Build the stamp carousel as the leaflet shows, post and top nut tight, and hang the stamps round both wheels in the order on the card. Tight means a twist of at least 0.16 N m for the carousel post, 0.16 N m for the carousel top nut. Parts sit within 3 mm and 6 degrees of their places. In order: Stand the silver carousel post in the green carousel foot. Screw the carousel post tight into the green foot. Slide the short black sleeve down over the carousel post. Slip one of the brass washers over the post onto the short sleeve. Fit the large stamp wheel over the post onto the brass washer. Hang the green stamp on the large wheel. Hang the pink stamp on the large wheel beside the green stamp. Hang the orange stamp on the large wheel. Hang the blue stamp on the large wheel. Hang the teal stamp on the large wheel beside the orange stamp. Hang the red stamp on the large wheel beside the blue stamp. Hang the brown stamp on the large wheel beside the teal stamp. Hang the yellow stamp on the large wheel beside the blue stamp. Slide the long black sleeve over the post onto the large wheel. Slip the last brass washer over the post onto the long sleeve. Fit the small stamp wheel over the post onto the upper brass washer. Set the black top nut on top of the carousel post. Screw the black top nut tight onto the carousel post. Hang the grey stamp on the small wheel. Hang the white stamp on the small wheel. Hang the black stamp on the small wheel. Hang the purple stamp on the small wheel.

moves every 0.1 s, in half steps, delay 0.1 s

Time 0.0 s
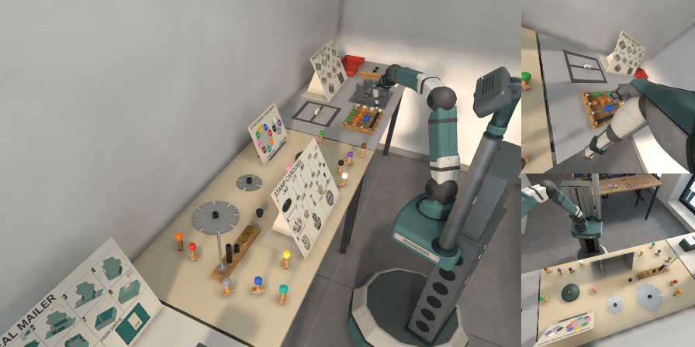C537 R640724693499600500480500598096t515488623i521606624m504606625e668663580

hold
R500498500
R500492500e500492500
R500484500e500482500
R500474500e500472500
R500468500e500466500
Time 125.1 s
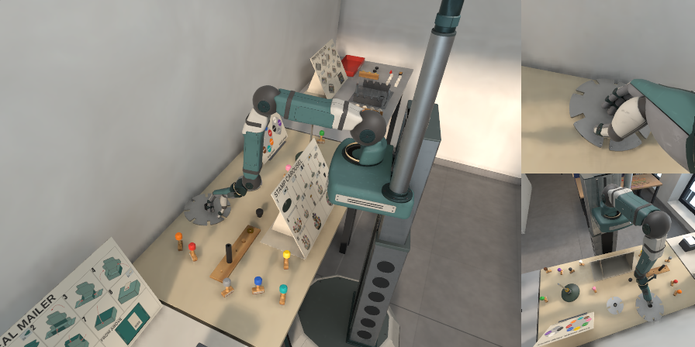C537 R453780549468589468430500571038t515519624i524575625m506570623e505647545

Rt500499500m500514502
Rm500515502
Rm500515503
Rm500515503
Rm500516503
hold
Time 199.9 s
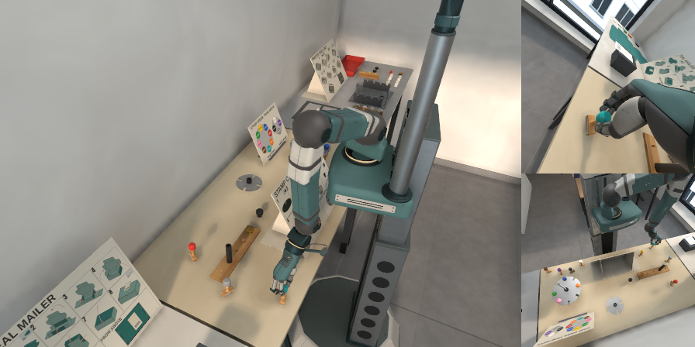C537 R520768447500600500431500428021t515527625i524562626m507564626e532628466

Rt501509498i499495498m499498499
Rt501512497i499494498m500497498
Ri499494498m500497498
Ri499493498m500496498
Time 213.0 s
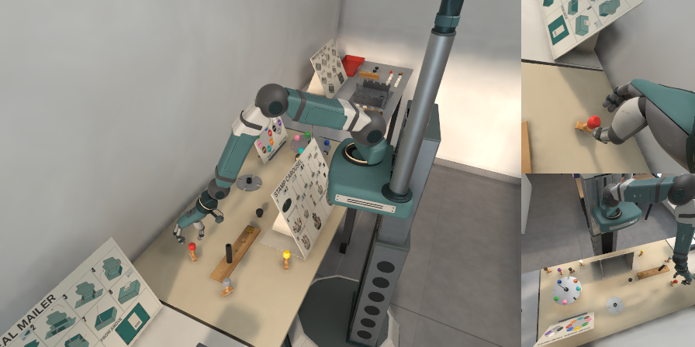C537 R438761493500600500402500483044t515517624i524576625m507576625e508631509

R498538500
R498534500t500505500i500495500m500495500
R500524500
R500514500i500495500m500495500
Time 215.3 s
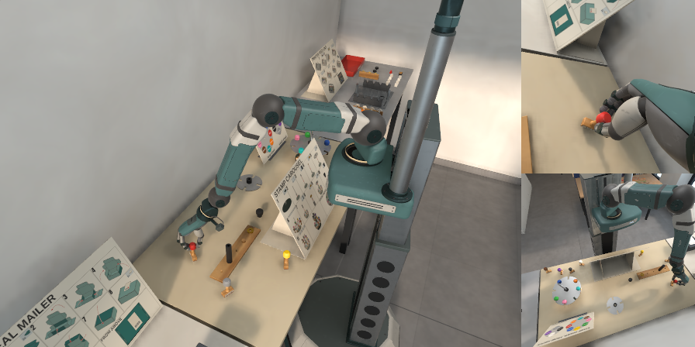C537 R438768493500600500402500483020t515526624i524560625m506562626e506637509

R500468500
R502452502
R500430500
R500410500
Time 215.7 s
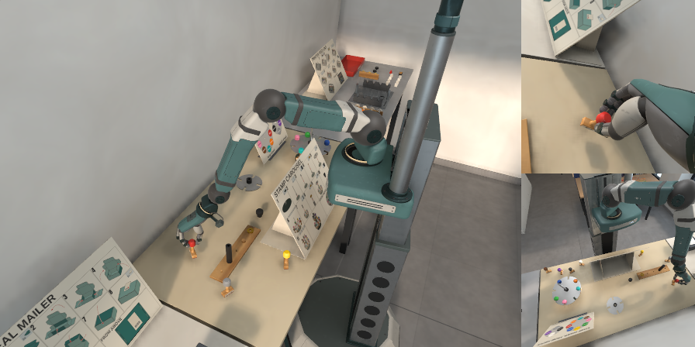C537 R438761493500600500402500483020t515526624i524560625m506562626e508629509

R500390500
R500382500t500509498i499497499m500494497
R500386500t500510497i499496499
R500402500
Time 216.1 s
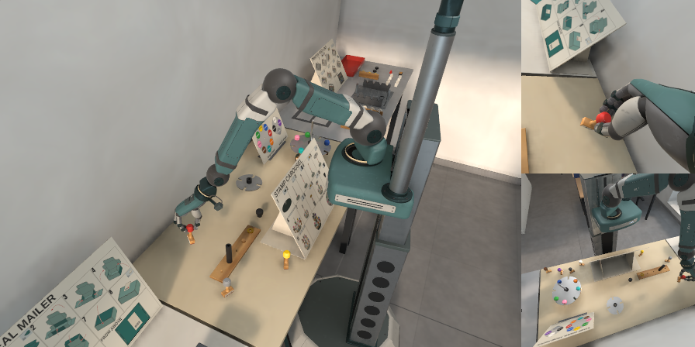C537 R438738493499600500402499483020t515526624i524560625m506562625e517612511

R500430500
R500456500
R500480500
hold
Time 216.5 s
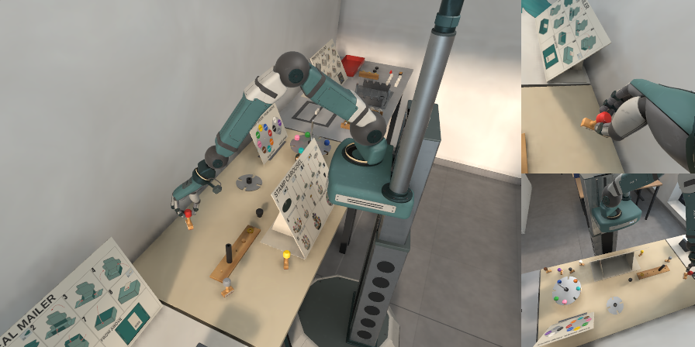C537 R438725493500600500402500483020t515526624i524560625m507562625e522606512

hold
B499500500
B493500501
B482500503
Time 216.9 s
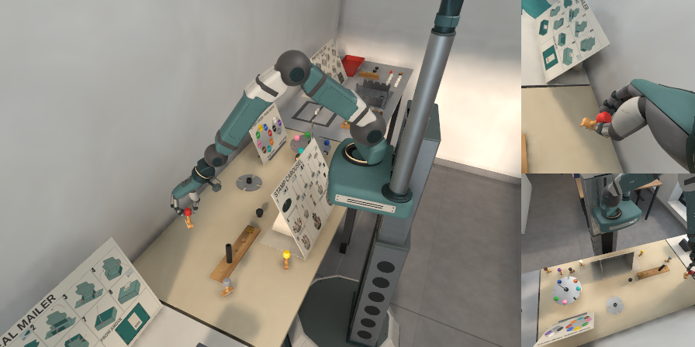C537 R438725492500600500402500483020t515526624i524560625m507562625e523606511

B468500504
B455500505
B444500507
B437500509
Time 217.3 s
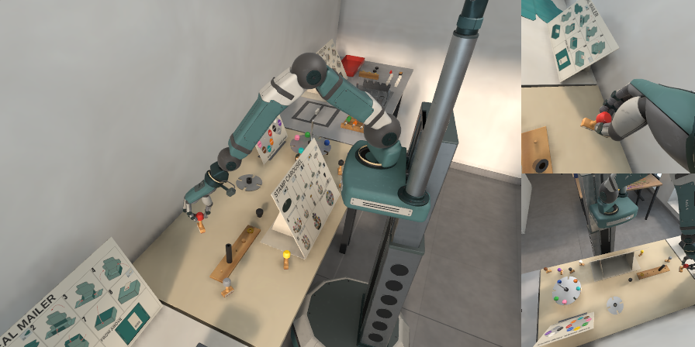C537 R458725483500600500402500481020t515526624i524560625m507562625e539606505

B434499509
B434499509
B437499508
Rt499510498i500497499m499493497 B443500506
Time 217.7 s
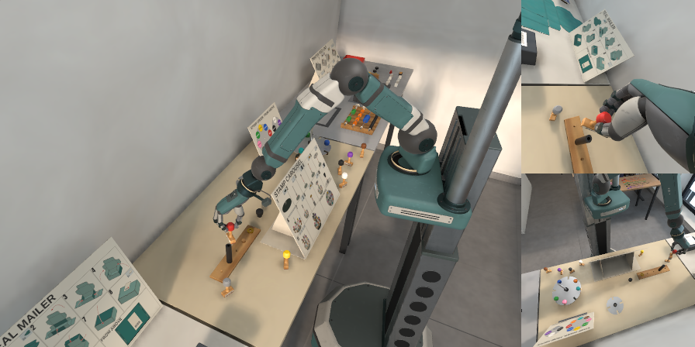C537 R482725473500600500402500478020t515526624i524560625m507562625e565606496

B452500506
B464500505
B477500504
hold
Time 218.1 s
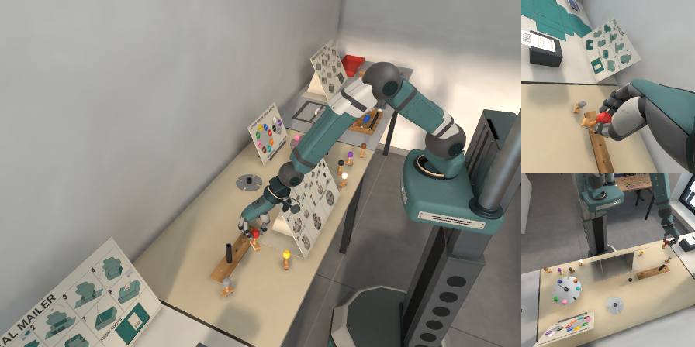C537 R498725466500600500403500477019t515526624i524559625m506562625e580606491

hold
hold
hold
hold
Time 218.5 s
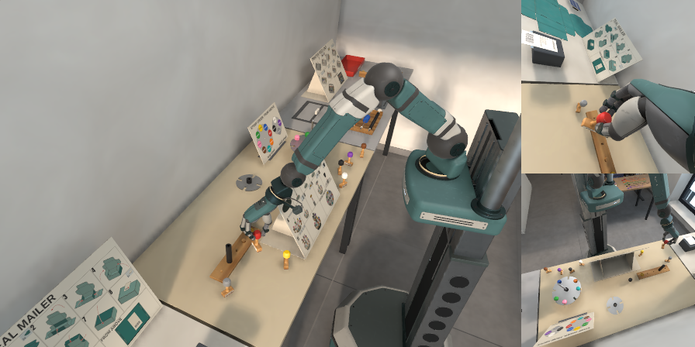C537 R497725467500600500403500477019t515526624i524559625m506562625e581606490

R514496507
R529494516500502500500
R554484533500504500500
R575478550500506500500
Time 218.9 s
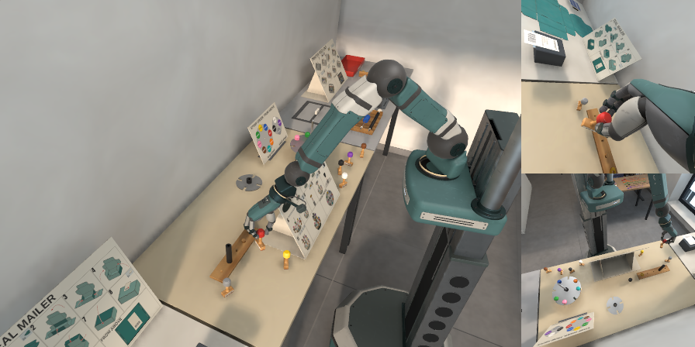C537 R503724470500600500402500478019t515526624i524559625m506562625e584602492

R590472571500510500500
R596472585500514498500
R595470597500518498500
R590470607500522498500
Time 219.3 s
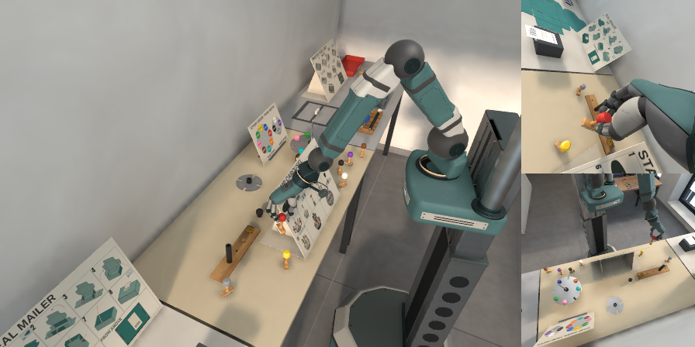C537 R522718486500600499401499488019t515526624i524559625m506562625e596590499

R584472615500526498500
R580474618500528498500
R574476624502530498500
R567478628502534498500
